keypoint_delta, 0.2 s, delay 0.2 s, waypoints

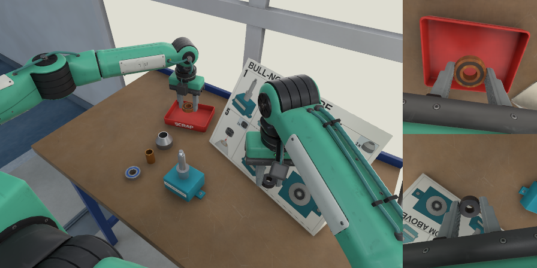R 131 465 335, 1 100 0, -100 1 6, 29. L -61 598 756, 0 100 0, 93 0 -37, 45. Base. Camera 1480, -2 70 71, 100 2 0

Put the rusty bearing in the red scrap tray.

R501500500489501501508501501 L500542500491500504509500496 B500500500
